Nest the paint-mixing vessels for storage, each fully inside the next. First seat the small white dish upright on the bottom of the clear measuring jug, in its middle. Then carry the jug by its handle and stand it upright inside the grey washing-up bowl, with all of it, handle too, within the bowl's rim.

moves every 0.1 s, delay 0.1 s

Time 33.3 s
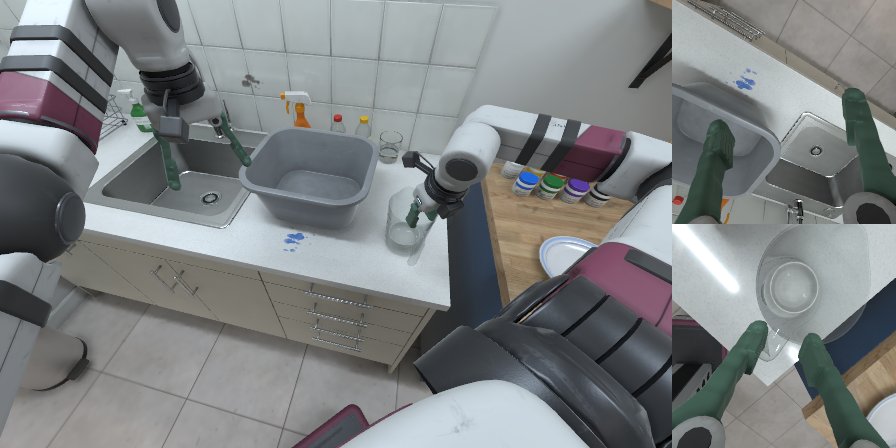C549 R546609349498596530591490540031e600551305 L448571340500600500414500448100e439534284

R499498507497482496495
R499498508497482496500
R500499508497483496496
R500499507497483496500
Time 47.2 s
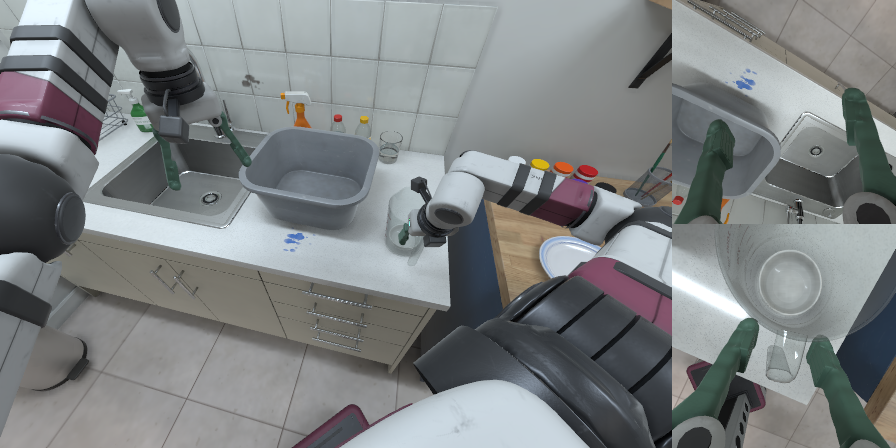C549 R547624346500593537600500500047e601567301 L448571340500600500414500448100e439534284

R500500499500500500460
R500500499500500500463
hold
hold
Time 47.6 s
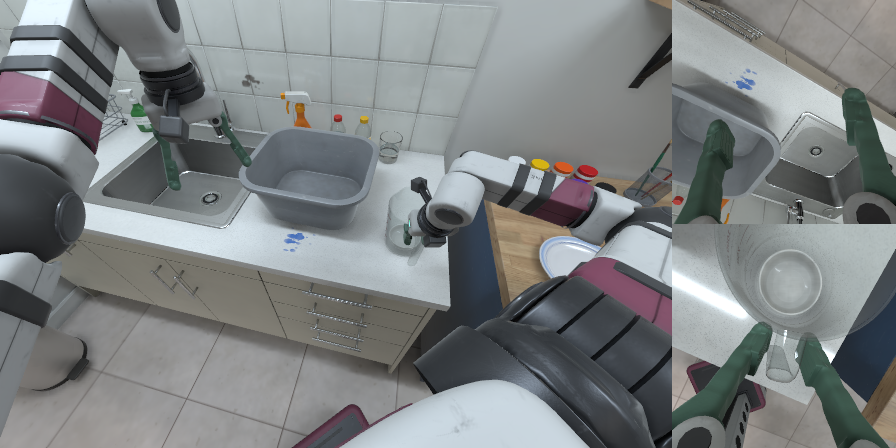C549 R547624346500593537600500500020e601567301 L448571340500600500414500448100e439534284

hold
hold
hold
hold
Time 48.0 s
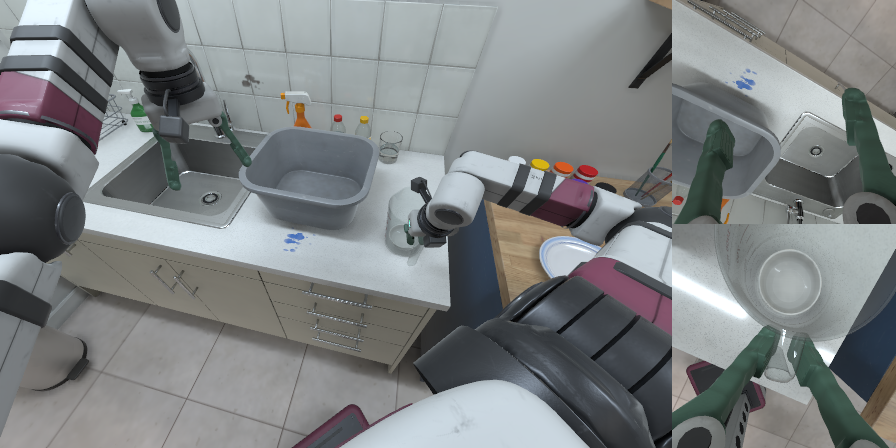C549 R547624346500593537600500500010e601567301 L448571340500600500414500448100e439534284

hold
hold
R500490501
R499479502500500499500
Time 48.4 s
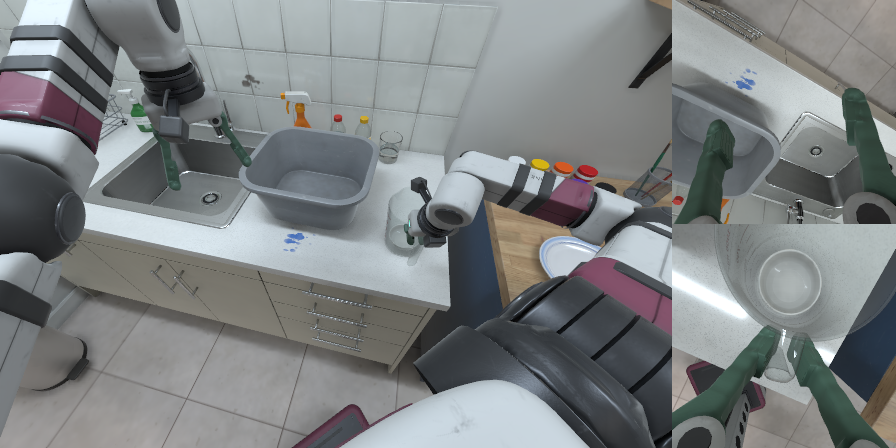C549 R547624346500593537600500500009e601567301 L448571340500600500414500448100e439534284

R498469505500499497500
R497462507500499497500
R496457511501499498500
R495456515502498498500
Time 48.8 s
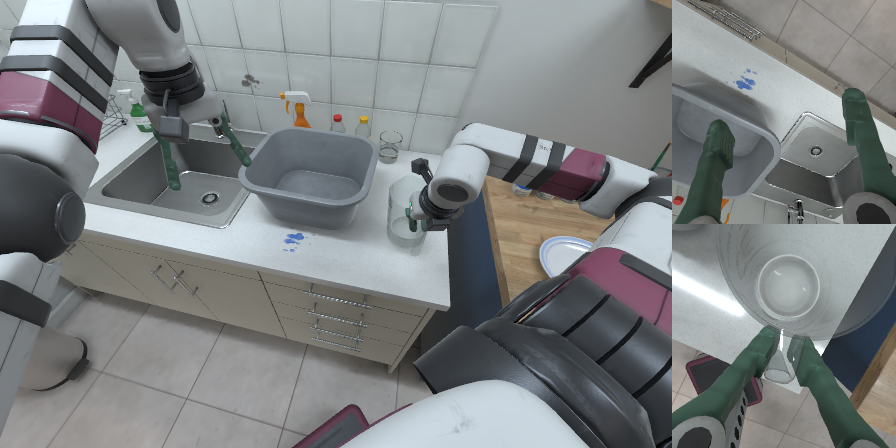C549 R546612348503593536600497501009e599557306 L448571340500600500414500448100e439534284

R495457517502498498500
R494460518502498499500
R494467516502497500500
R495475513503497501500
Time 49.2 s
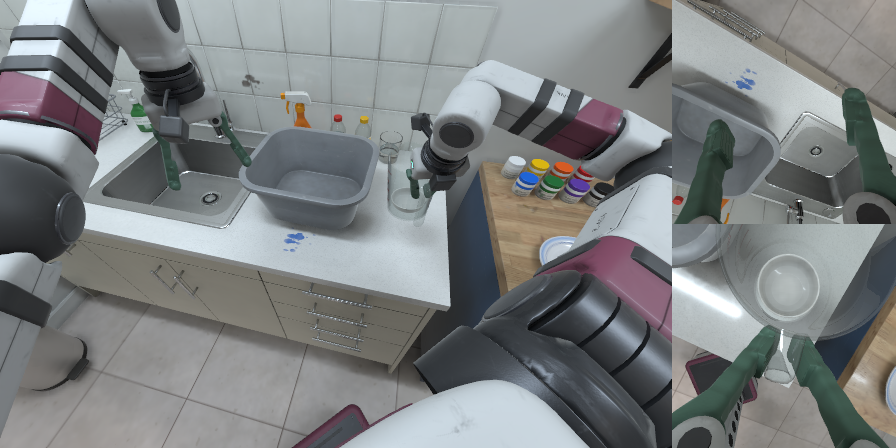C549 R544593355504593537600494503009e596550311 L448571340500600500414500448100e439534284

R497486507
hold
hold
hold
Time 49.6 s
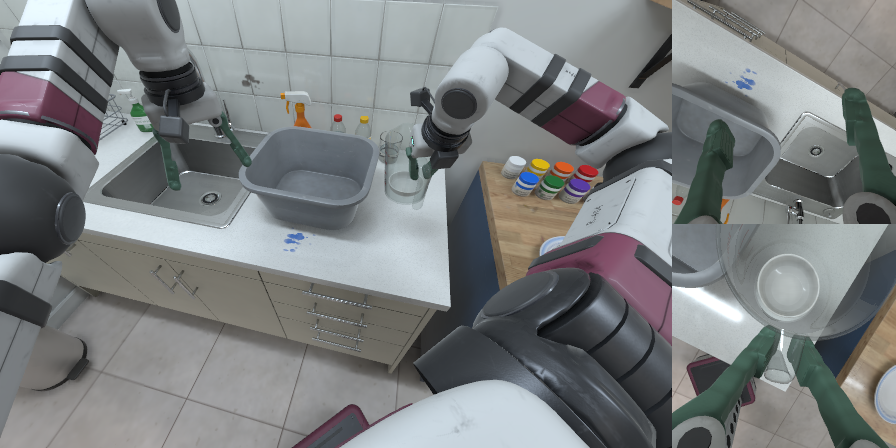C549 R543586359502592539600495506009e594549313 L448571340500600500414500448100e439534284

hold
hold
R499499500
R499499500
hold
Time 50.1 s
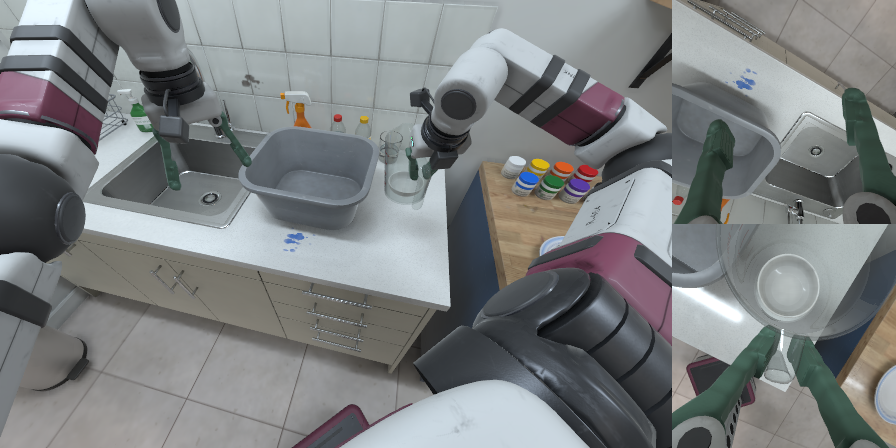C549 R543586359502592539600495506009e594549313 L448571340500600500414500448100e439534284

hold
R496489507502498500500
R490480515503496500500
R479478522504494502500
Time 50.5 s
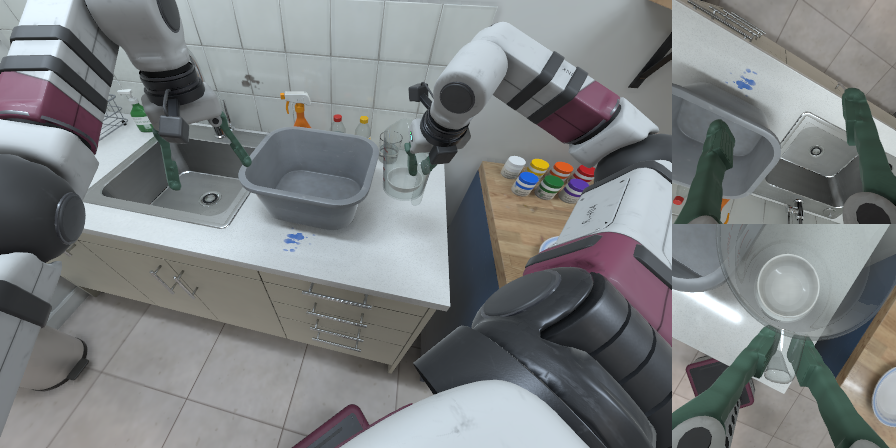C549 R542583361501592540600495508009e593550314 L448571340500600500414500448100e439534284

R469481528505492503500
R462489530504491503500
R458497529503490503500
R456504528502490503500
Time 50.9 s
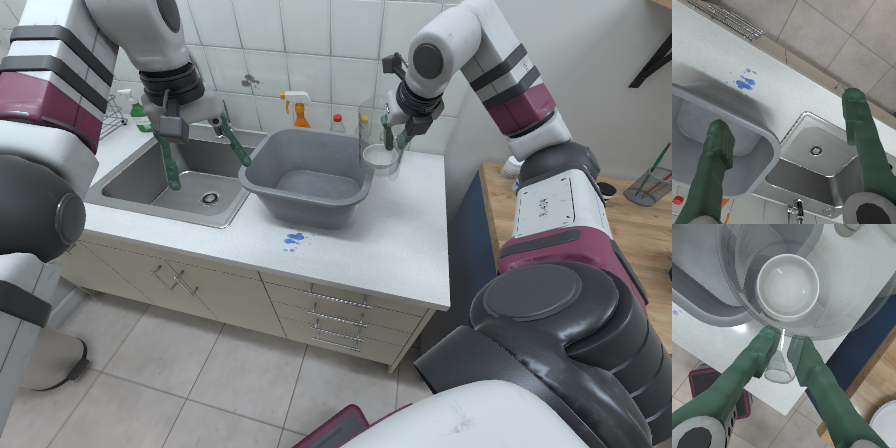C549 R528577373493590543598498520009e578560326 L448571340500600500414500448100e439534284

R457510526502490502500
R460517524502491502500
R462522523502492502500
R465527522501493501500
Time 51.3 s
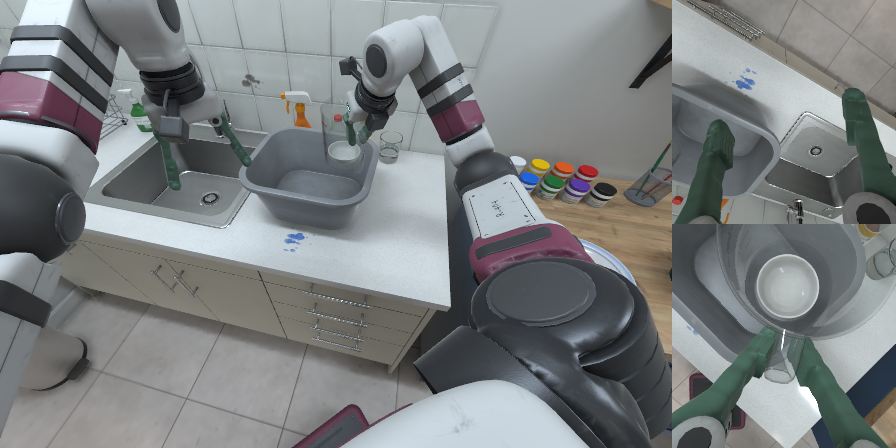C549 R510583385484589542594501534009e559568333 L448571340500600500414500448100e439534284

R467531520501493500500
R470534518501492500500
R474535516501493500500
R482535511501494500500
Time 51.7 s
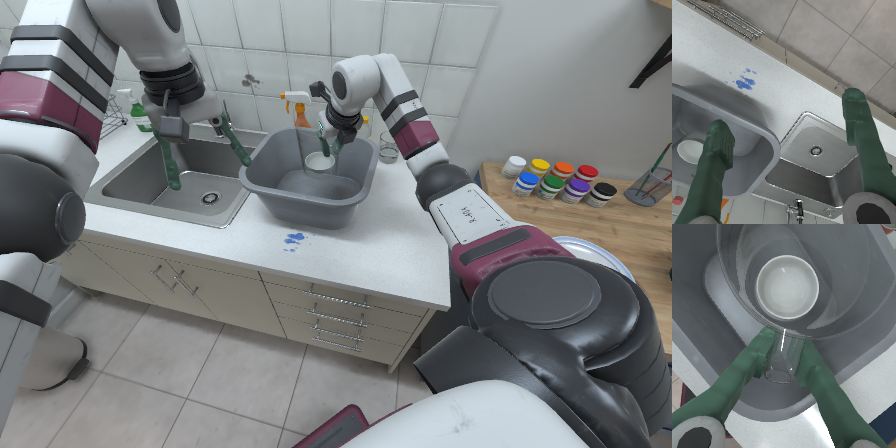C549 R496598394480590539589501545009e545574333 L448571340500600500414500449100e439534284

R489533507501494500500
R495530504501496500500
R499526501501498500500
R501521500
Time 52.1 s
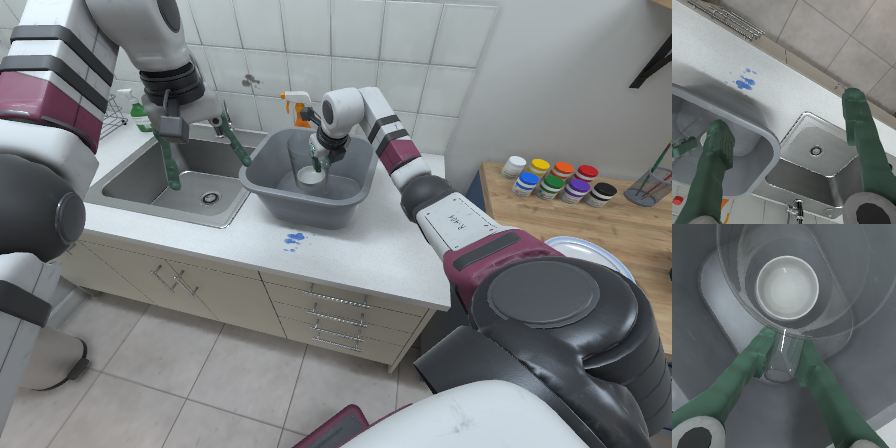C549 R491612397478590537586500551009e539579332 L448571340500600500414500448100e439534284

R501517500
R501514499500500500500
R500511499
R500509499
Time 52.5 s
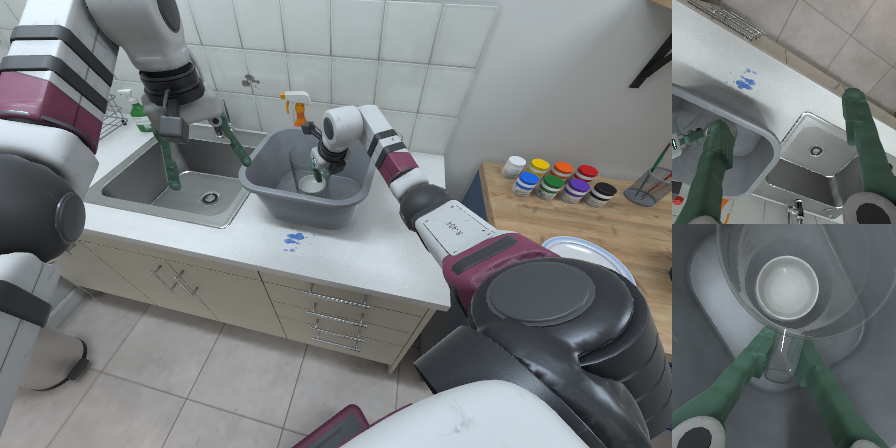C549 R491620397478590537585500552009e539582330 L448571340500600500414500448100e439534284

R500508499
hold
R501500499
hold
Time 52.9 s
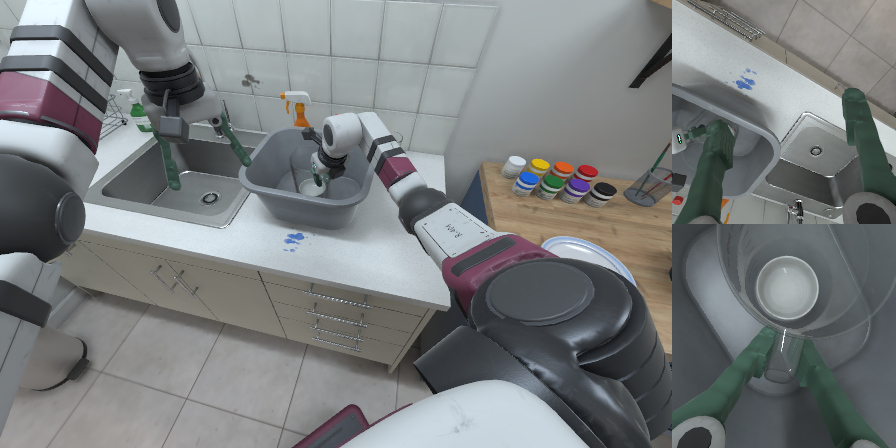C549 R491623397478590537585500552009e538584329 L448571340500600500414500448100e439534284

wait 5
R500498499
hold
hold
hold
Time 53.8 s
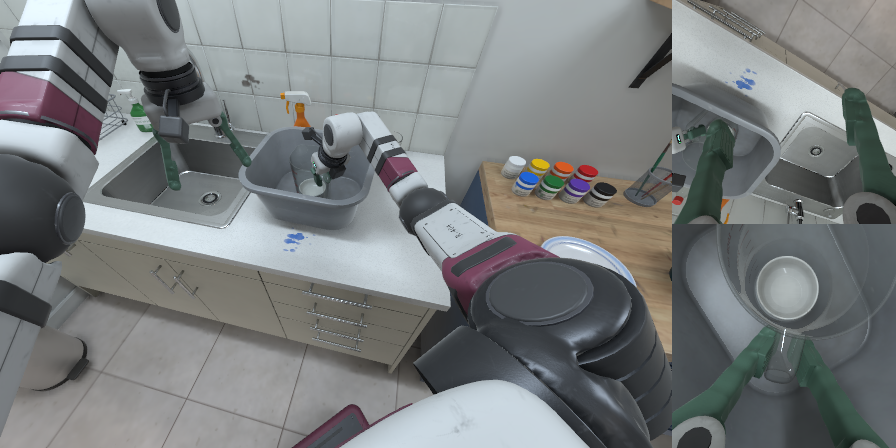C549 R491623397478590537585500552009e538584329 L448571340500600500414500448100e439534284

R500499500
R500501500500500501538
hold
hold
hold
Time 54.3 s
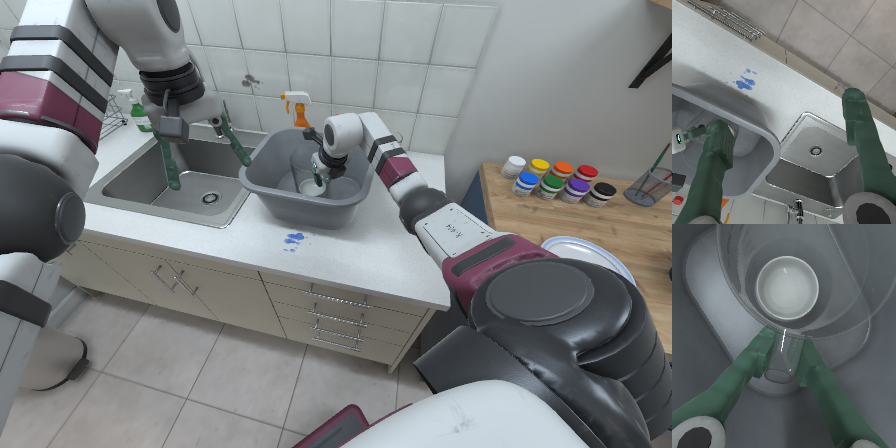C549 R491623398477590537585500552011e538584329 L448571340500600500414500448100e439534284

hold
hold
hold
hold
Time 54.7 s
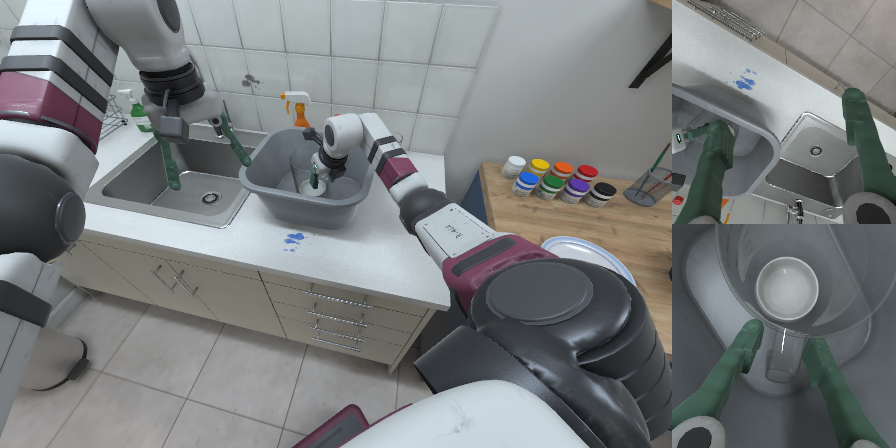C549 R491623397477590537585501552043e539584329 L448571340500600500414500448100e439534284

R501498499
R503488496
R504476493
R505465490
